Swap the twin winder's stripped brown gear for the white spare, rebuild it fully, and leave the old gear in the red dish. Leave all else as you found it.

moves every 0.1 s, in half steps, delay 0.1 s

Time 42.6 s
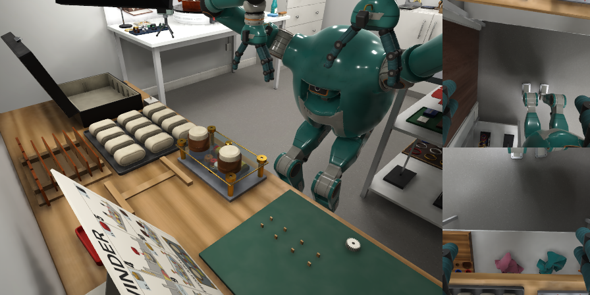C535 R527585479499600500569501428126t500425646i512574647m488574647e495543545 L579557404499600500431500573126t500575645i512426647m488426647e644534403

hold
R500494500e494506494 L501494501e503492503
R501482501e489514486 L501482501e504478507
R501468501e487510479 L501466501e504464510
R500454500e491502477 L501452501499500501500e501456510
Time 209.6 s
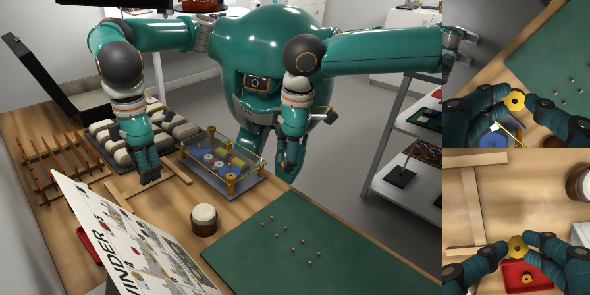C535 R459598367500600500569499428014t500483645i512514646m488515646e434546436 L534595372500600500489500401014t500516645i512486647m488485646e609535368

R537492610500388500500 L457496575501502499500e438484495
R539500611500388500500 L466504560
R539502609500390500500e461500548 L479504535
R539502603503388500500e469500543 L490502516
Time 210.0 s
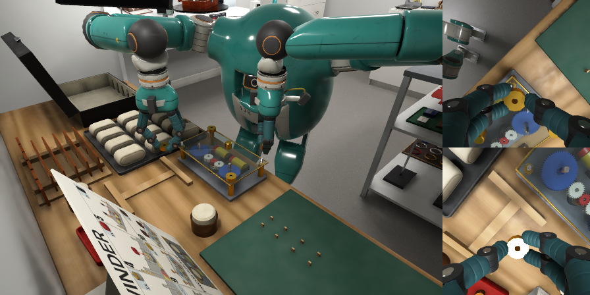C535 R467595390500600499600500502014t500483645i512514646m488515646e423545448 L525594387500600500488500401014t500516645i512486647m488485646e597531367

R533504589503388500500e478500534
R524506569501388499500
R516506544501414499500
R507502518501458499500
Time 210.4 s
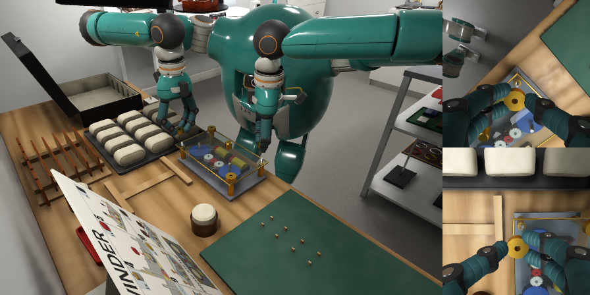C535 R473596408500600499567500574014t500483645i512514646m488515646e417545456 L524594388500600500488500401014t500516645i512486647m488485646e596531366

hold
hold
R499510499500452500500 L501510499500464500500
R499520499500402500500 L501520499499426499500
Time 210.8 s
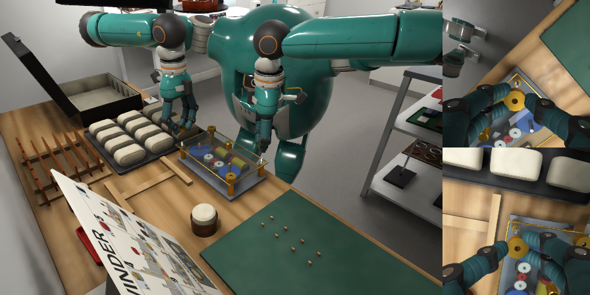C535 R474596409500600500556500583014t500483645i512514646m488515646e417546457 L524594388500600500490500400014t500516645i512486647m488485646e596531366

R501526499500384500500e499522496 L501526499499410499500
R501526499499382501500e499514499 L500526497499410499500
R500522500497382500500 L500522500499408499500
R500520500499390499500 L500518500500414500500
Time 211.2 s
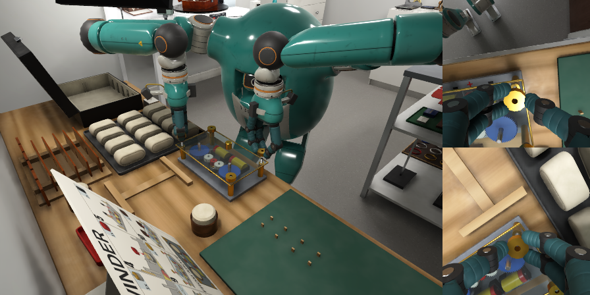C535 R474602409500600500474500597014t500483645i512514646m488515646e417550456 L525600387500600500553500415014t500516645i512486647m488485646e595531366

R500520500500430500500 L500520500500446500500
R500520500 L501520499
L500514500
R500504500 L500504500
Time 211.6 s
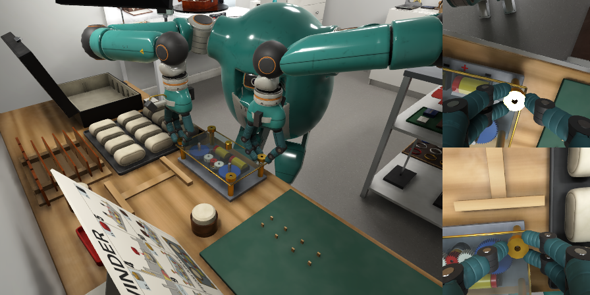C535 R474606409500600500437500578014t500483645i512514646m488515646e416554456 L525604388500600500578500437014t500516645i512486647m488485646e595532366

hold
L501502499500500500500
R500502500500508500500t500512495i500488495 L501502499500508500500t500486495i500511496m500510497
R499502499500548500500t500513494m500491497 L499502499500548500500t500485494i500512495m500511496
R499502499500592500500t500514494e499492501 L499502499500594500500e497510497
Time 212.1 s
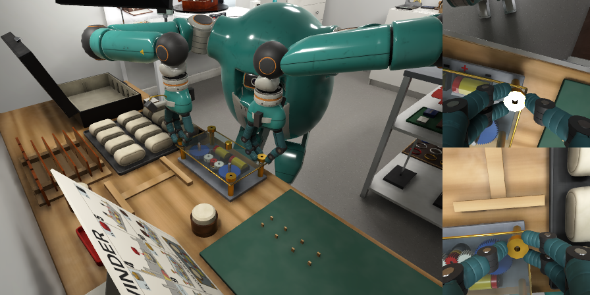C535 R474606409500600500439500579014t500483645i512514646m488515646e416554456 L525604388500600500576500435014t500517645i512486647m488485646e595532366

R497502500501614499500 L499502499501616501500
R497500500501618499500t500513495i500487495 L499502499501620501500
R497500500500618500500 L499502499501622501500e500508497
R499502501501618501500 L499502499500622500500
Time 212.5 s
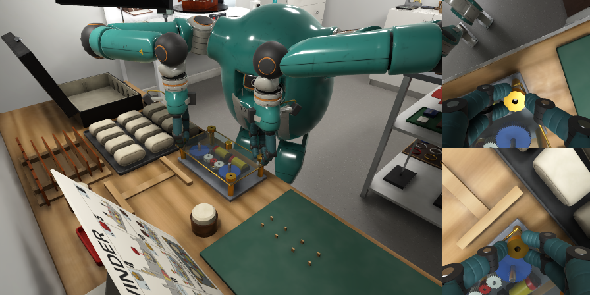C535 R474606409500600500510500599013t500484645i512514646m488515646e416553456 L524604387500600500512500401013t500516645i512487646m488486646e595535365

R499502501500618500500e501488501 L499502499499620501500
R500500500500620500500 L499502499501620501500
R499500501500620500500 L500502500501622501500
R500502500501618499500e500490503 L500502500501622501500e500512497
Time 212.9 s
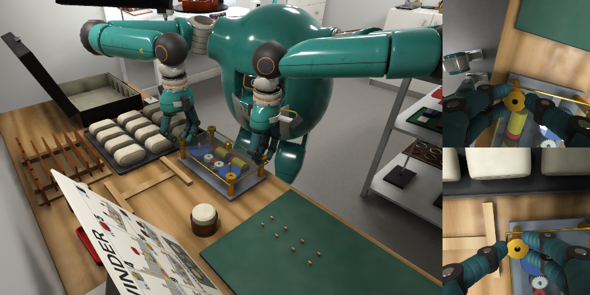C535 R473606409500600499583500555013t500483645i512513646m488515646e416551457 L524604387500600500431500428013t500517645i512487646m488486646e595537364

R500502500501618499500 L499502501501620501500
R500500500500618500500 L499502501501620501500
R500500500501618501500 L500502500501618501500e500512497
R500502500500618500500t500511496i500489496m500492498 L500502500501618501500
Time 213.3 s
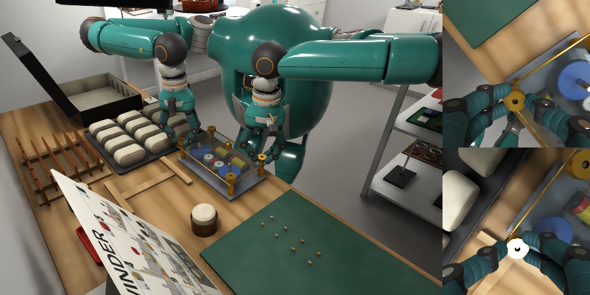C535 R474606409500600500596500472013t500483645i512513646m488515646e416549457 L524604388500600500400500509013t500517645i512487646m488486646e594540364

R500502500500620500500t500509497i500491497m500494498 L500502500501620501500e499508499
R500500500500620500500 L500502500501620501500
R501500499500620500500t500511496i500490496m500493497e503484500 L500502500500620503500
R501502499500618500500t500513495i500488495m500492497 L500502500500618503500
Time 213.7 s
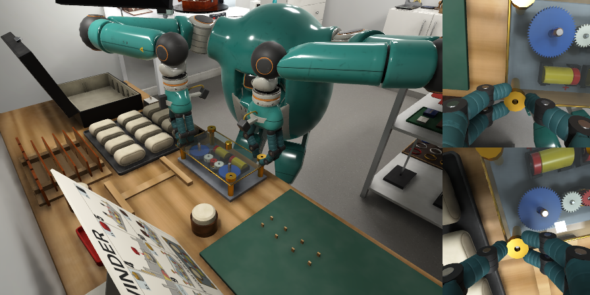C535 R474606409500600500540500408014t500483645i512514646m488515646e416548457 L524604388500600500443500582013t500517645i512487646m488486646e594542363

R501502499501618499500t500510496i500490496m500494498 L500502500501618501500
R501502499501618499500t500511496m500493498 L500502500501620501500e497512497
R501500499500620500500t500513495i500489496m500492497 L500502500501620501500
R501500499500620500500t500514494i500488495m500491496e503490500 L500502500501620501500
